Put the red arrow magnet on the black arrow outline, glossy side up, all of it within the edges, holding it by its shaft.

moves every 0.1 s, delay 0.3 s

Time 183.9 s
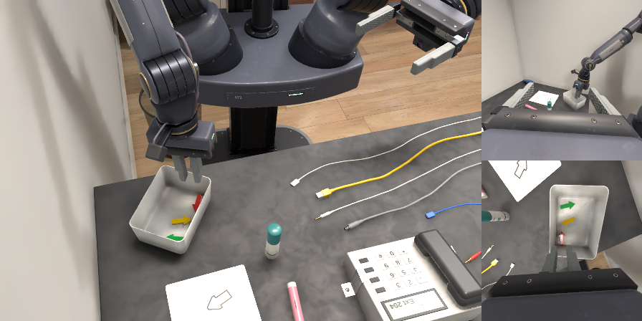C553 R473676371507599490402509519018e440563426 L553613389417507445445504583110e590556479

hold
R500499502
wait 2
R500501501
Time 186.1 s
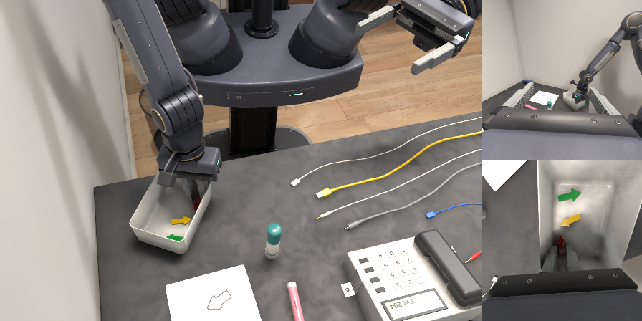C553 R475694372508599490402509519018e443571413 L553613389417507445445504583110e590556479

R499501501
hold
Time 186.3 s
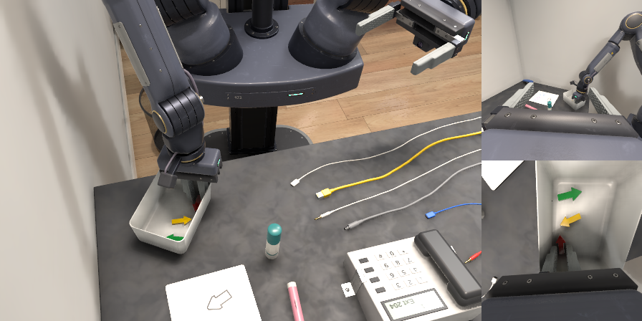C553 R475695372508599490402509519018e443572412 L553613389417507445445504583110e590556479

hold
R500499501499500500482
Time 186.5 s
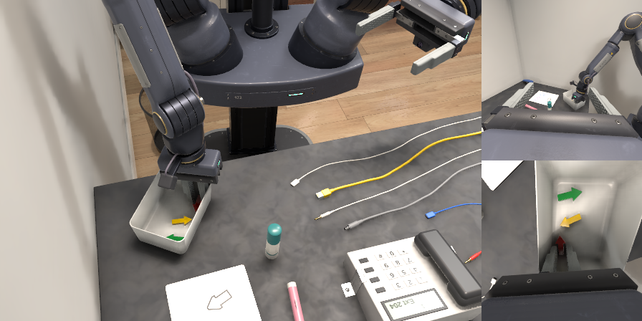C553 R475696372508599490402509519018e444572412 L553613389417507445445504583110e590556479

hold
R500499501500500500500
hold
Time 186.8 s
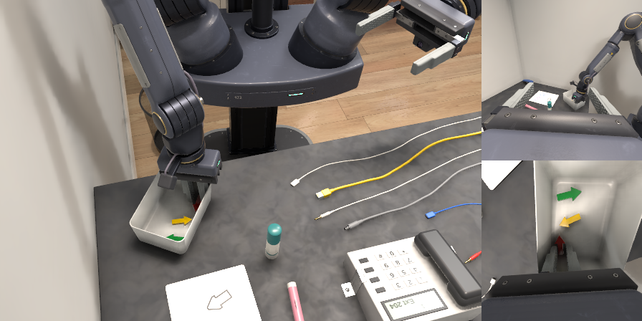C553 R475696372508599490402509519018e444572412 L553613389417507445445504583110e590556479

R500500500
hold
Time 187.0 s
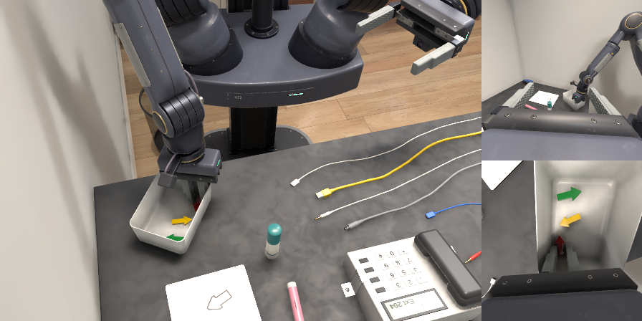C553 R475696372508599489402510519012e444572412 L553613389417507445445504583110e590556479

hold
hold
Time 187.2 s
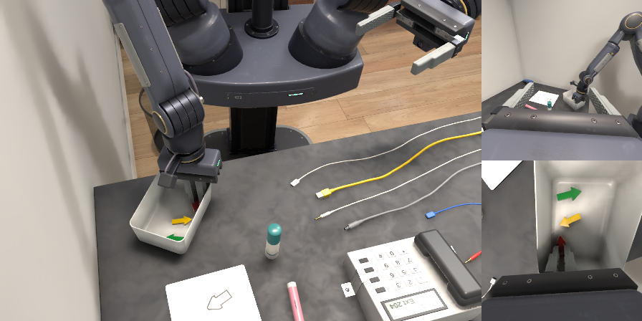C553 R475696372508599490402509519009e444572412 L553613389417507445445504583110e590556479

R498492501
R497482500
R496470499500502500500
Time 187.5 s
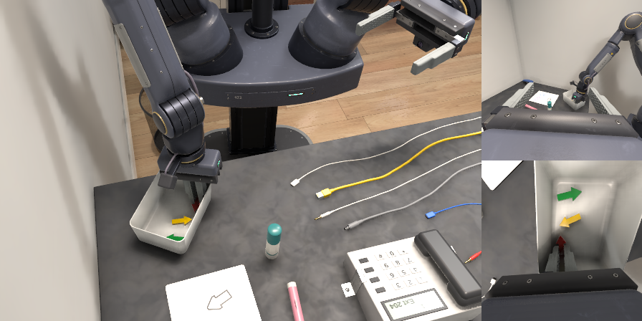C553 R475696372508599490402509519009e444572412 L553613389417507445445504583110e590556479

R496463495500506500500
R501463480500511501500
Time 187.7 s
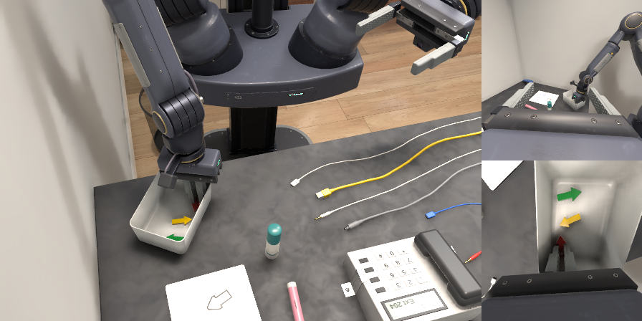C553 R475695372508599490402509519009e443571413 L553613389417507445445504583110e590556479

R508468463500515501500
R515481452501519501500e512511478
